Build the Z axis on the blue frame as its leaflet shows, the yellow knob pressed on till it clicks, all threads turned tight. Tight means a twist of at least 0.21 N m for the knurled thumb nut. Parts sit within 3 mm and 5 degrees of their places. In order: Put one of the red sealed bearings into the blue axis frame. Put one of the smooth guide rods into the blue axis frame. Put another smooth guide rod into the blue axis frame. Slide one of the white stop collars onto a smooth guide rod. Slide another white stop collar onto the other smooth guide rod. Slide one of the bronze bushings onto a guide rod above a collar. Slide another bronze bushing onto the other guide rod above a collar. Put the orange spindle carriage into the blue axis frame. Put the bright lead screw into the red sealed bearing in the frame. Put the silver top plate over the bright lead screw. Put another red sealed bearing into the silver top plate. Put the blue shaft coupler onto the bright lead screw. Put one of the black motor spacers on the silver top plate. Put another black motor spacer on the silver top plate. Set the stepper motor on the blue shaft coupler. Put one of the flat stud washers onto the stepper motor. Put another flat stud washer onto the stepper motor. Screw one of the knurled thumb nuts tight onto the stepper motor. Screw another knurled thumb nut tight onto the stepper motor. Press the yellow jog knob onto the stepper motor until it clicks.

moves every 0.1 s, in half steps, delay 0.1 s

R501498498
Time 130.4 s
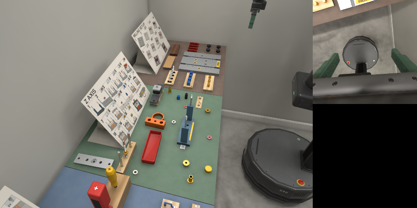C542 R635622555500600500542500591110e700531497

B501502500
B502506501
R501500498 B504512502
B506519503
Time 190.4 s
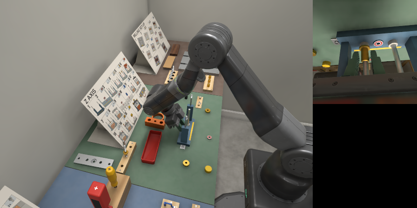C542 R531691415555582484527500596024e536568386

hold
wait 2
R483474504500498500506
R468450515500492500500
R462442538500478500500
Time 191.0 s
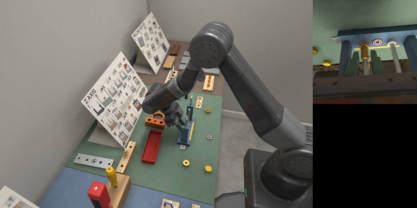C542 R529688416555582485526500597024e536567385

R466448566500460500500
R470460592502446501500
R476472605502436501500
R483482612501428498500
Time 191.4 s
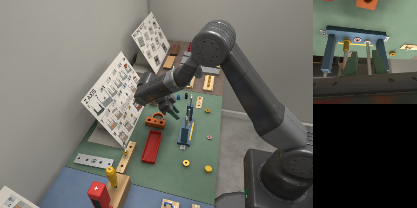C542 R522678431557582503495500600030e538565385

R487488614501422498500
R489494615502418501500
R491498615502416501500
R493502616502416501500
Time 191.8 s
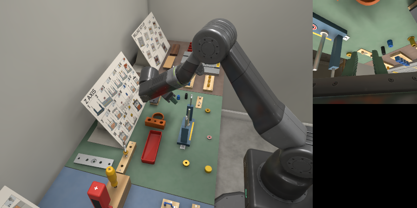C542 R519676456547582533442501581030e539566389

R493506616501418503500
R493508614501420503500
R494512612502424501500
R496520609502430501500
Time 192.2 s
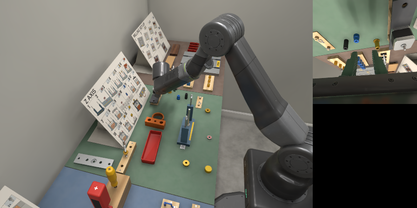C542 R517677481521582553407501536030e546566398

R496526602501438503500
R500530578501454503500
R500530552501470503500
R499520523502484501500
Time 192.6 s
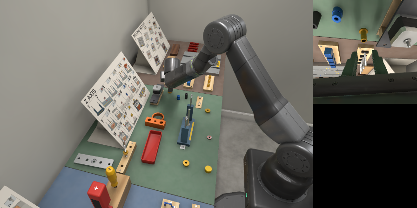C542 R516683500499582557400500498030e552571410

hold
hold
R503498497
R503502499
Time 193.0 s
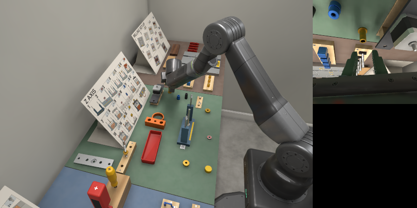C542 R516685502496582557400500493030e553573413

R503514497
R504530495
R504544495
R503548497
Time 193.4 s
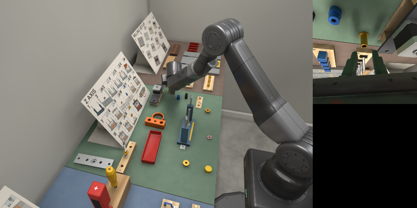C542 R517690502496582557400500493030e552575415

R503540497
R501526498
R501510498
hold
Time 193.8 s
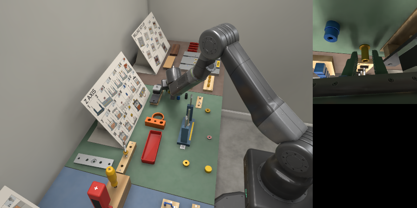C542 R517698502496582557400500493030e551580418

hold
hold
hold
R502498496
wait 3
R501496498500500500470
hold
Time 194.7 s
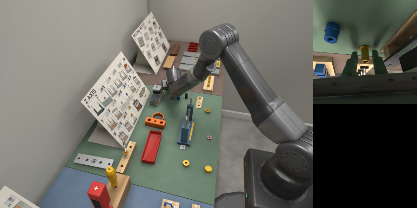C542 R517698501496582557400500493030e551580418

hold
hold
hold
hold
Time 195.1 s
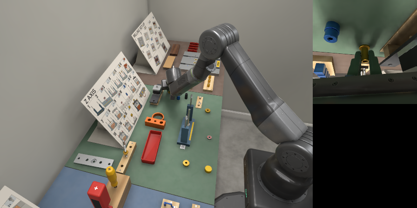C542 R517697502496582557400500493015e551580418

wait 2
R500474494500504500500
R497448486500514500500
R488428462500530500500
R481424436500546500500
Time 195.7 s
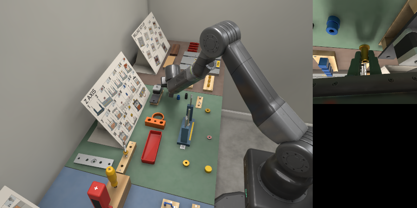C542 R516691500500582557400500500015e551577415

R481426416500560500500
R487434406500570500500
R494442400500576500500
R502446397498580499500
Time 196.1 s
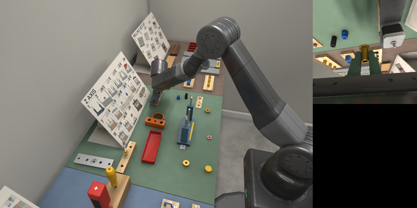C542 R513676482524582552410499543015e545569401

R512450394498582499500
R521454394499584497500
R531458394499584497500
R539460395498582499500
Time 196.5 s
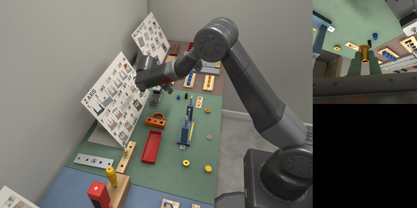C542 R515667461549582529450499586015e541566392

R551466398498578499500
R559472401498574499500
R567482411498566499500
R569492423498556499500
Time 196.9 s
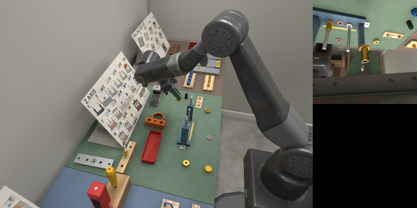C542 R526660440557582499502500600015e545560388

R555508445501540498500
R533520468501524498500
R514518486
R506508496500504500500
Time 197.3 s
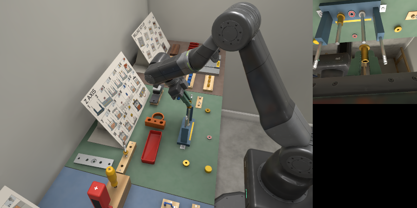C542 R535663430555582485527500596015e551555387

hold
hold
R501502498
R501508498
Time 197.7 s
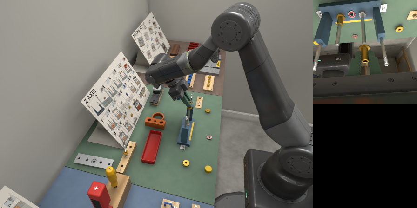C542 R536663430555582484527500596015e551555387

R503514499
R503520499
R501538498
R501556498
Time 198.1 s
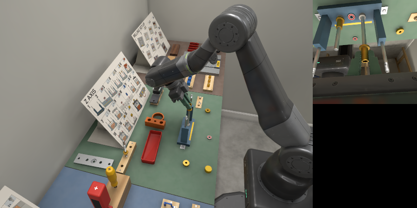C542 R536667430555582484527500596015e549557388

R501568498
R501572498
R501572498
R501566498
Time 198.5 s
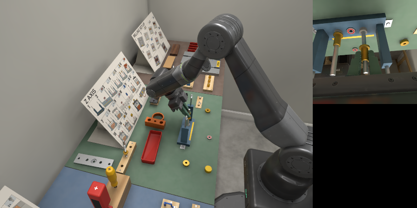C542 R536682430555582484527500596015e543564392

R503546499
R503524499
R501508498
hold
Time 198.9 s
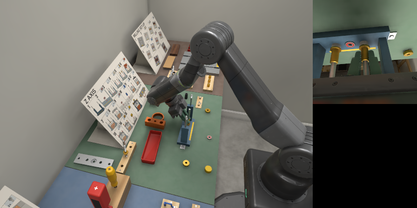C542 R536691430555582484527500596015e539570395

hold
R501500498499500502510
hold
hold
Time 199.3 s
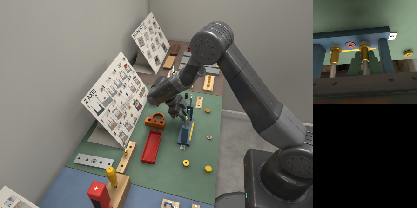C542 R536691430555582484527500596015e539570395

hold
hold
hold
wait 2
R488478504
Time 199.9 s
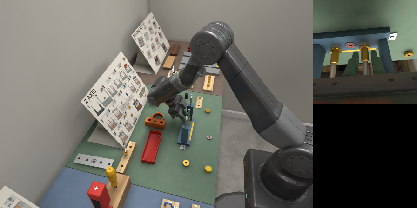C542 R536691430555582484527500596025e539570395

R472458506
R451450508504500510500
R436456508508502523500
R423464507510504532500
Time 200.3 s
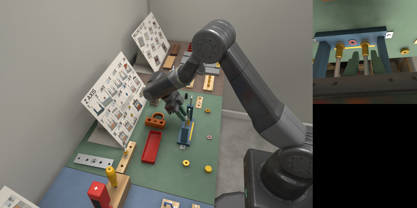C542 R530685431552584485528500596025e540568393

R415476506510504539500
R411490506513504542500
R412500504515504543500
R417512502514504540500
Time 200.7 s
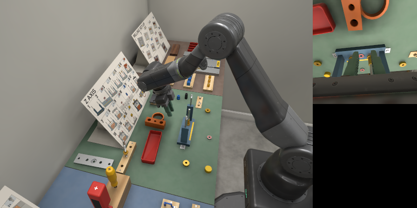C542 R512679433528596491530500595025e543562389

R423522503511502535500
R445530501508502527500
R470532500506502518500
R492522499
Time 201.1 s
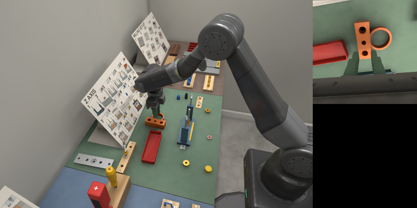C542 R496684434504600499532500595025e542562387

R498508499500500504500
hold
hold
R501498498500500500527
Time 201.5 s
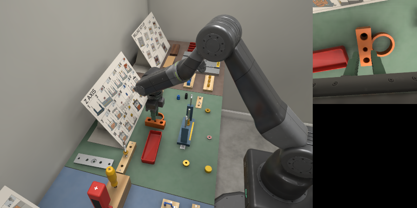C542 R494687434500600500533500595025e542563387

hold
hold
hold
hold
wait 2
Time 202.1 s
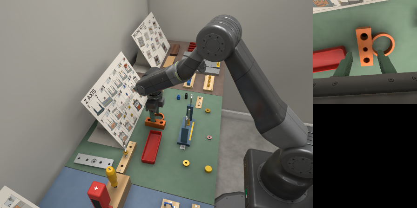C542 R494687434500600500533500595052e541563387

hold
R503512499
R503524499500498500500
R503536499
R503540499
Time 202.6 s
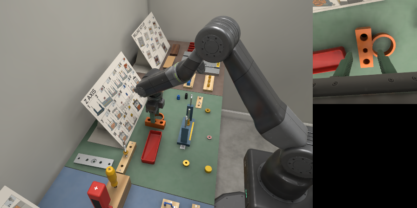C542 R494689434500600500532500595052e540564388

R503532499
R503518499
R503508499
hold
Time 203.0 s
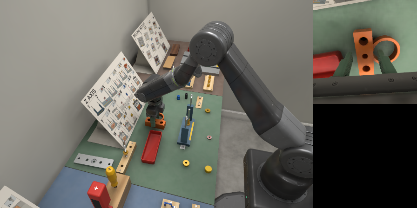C542 R495696434500600499532501595052e538568390

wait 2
R501498498500500500460
R501498498500500500460
R501498498500500500460
R501498498502500501460
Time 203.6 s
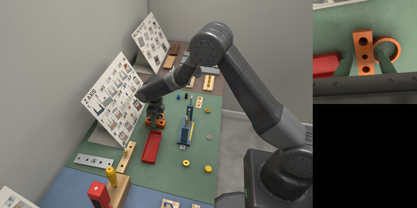C542 R495696434500600499532501595044e537569390

R501498498502500501490
R501498498500500500490
R501498498500500500490
hold
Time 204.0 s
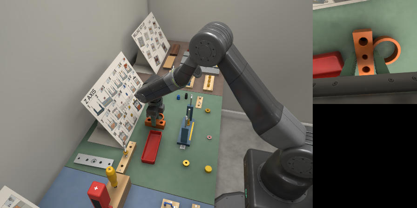C542 R495696434500600500532500595034e537569390

hold
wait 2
R505472498500504500500
R510442498500512500500
R523412492500526500500
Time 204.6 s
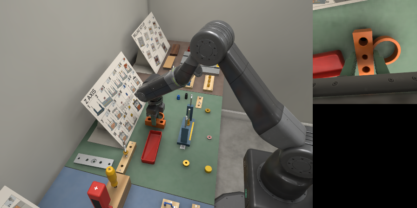C542 R495693434500600500534500594034e538567389

R536396487500540500500
R543390485500552500500
R547394485500558500500
R551398482500562500500
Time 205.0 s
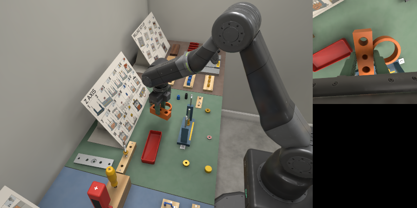C542 R502672432500600500561500579034e550554383

R555398482500566500500
R560400480501568498500
R565404479501568498500
R570416477500566500500
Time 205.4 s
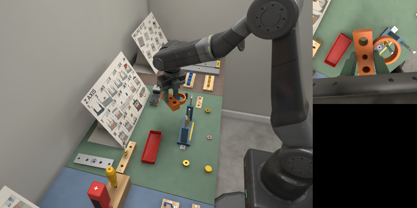C542 R514651428500600500591500541034e566542375

R575434475500560500500
R568476477498550499500
R555522482500542500500
R537566489500542500500
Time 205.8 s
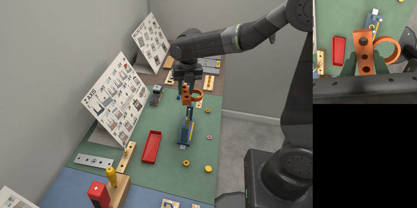C542 R529642424500600500600500501034e581534366

R523588492500542500500
R510584496500532500500
R503562497500520500500
R502530496500510500500
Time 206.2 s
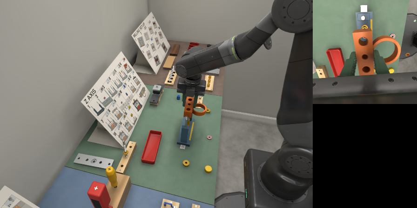C542 R533659423499600500597500475034e577536370

hold
R503496499
hold
hold
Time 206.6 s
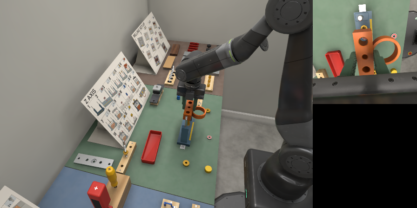C542 R533662422500600500596500472034e575537372

hold
R501502498
R501508498
R501516498
R501524498
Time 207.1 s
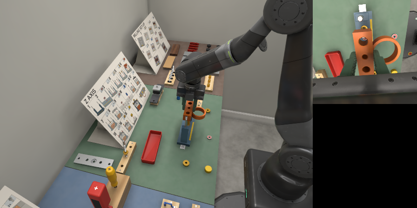C542 R533664422500600500596500472034e574538373

R502546496
R501564498
R503568499
R503562499
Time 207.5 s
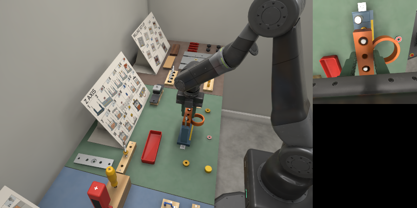C542 R533675422500600500596500473033e568542377

R501554498
R502546496
R503534497
R503522499
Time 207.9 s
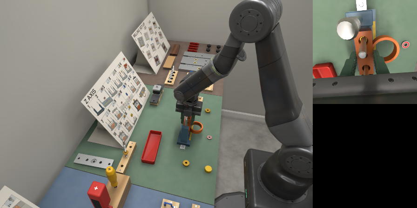C542 R533687422500600500596500473034e560548383

R501508498
hold
R501508498
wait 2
R501506498
R501502498
R501500498
R501498498
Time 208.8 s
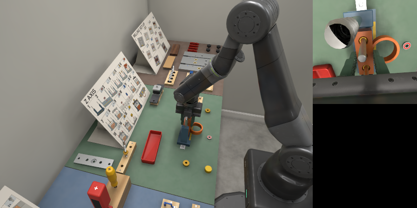C542 R533688422500600500596500473034e558549384

hold
hold
R503500499500500500510
R503500499500500500508
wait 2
R501498498
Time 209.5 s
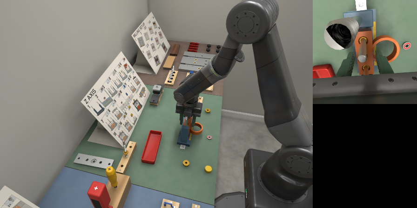C542 R533688422500600500596500473044e558549384

hold
hold
hold
hold
R503468499
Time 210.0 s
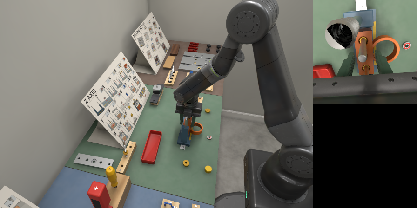C542 R533688422500600500596500473042e558549384

R501434498
R500406496
R492396492
R474394485
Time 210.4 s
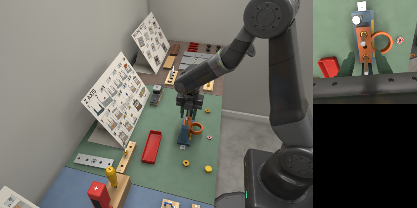C542 R533673422500600500596500472042e566543378

R457402473
R437418463
R422436454
R411456448
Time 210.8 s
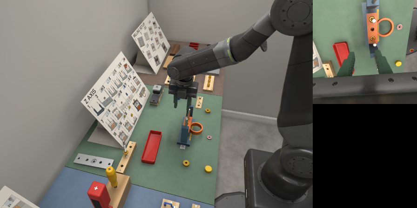C542 R522654416500600500596500473042e574537368

R406472444
R405484443
R403494442
R403502442
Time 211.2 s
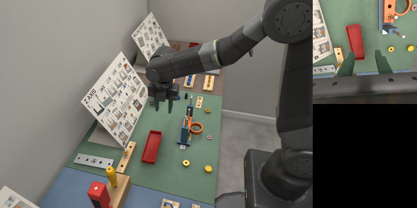C542 R502648405500600500596500472042e568538363

R405508443
R406516444
R406522445
R409530447
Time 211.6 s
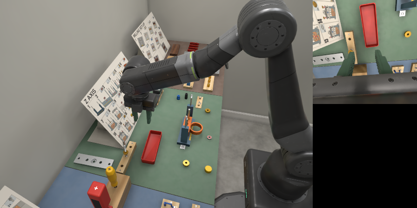C542 R481651393500600500596500473042e555544360

R417536450
R438540461
R462536476
R485522489
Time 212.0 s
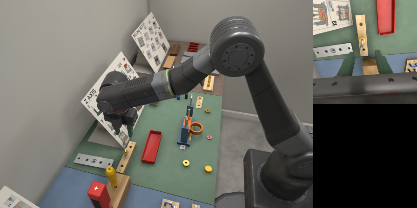C542 R465659383501600500596500473042e541553356

R496506498
hold
hold
hold
hold
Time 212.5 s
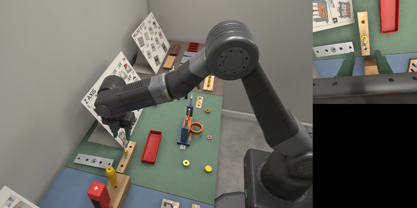C542 R463661383500600500596500473042e539555356

hold
R503500503
hold
R502498501
hold
R503500499500500500486
R501514503
